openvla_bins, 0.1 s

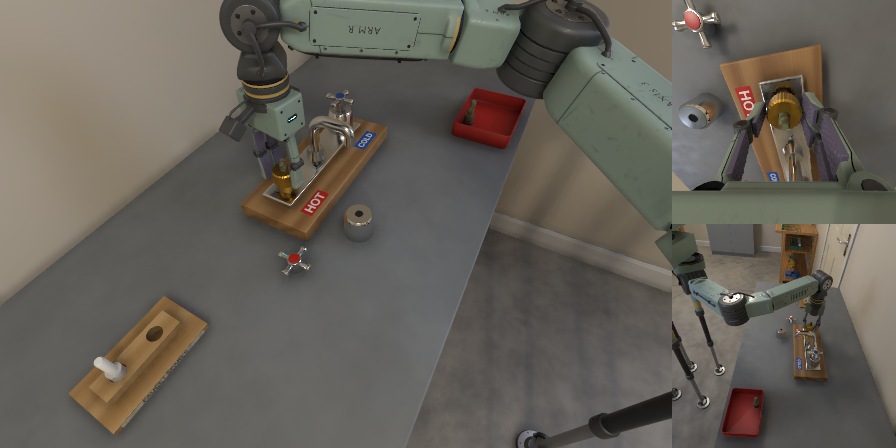R -89 -91 604, 4 64 77, -77 -47 43, 46. Base. Camera 1243, -3 -64 -77

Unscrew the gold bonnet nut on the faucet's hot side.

128 128 128 130 156 162 98 128 128 128
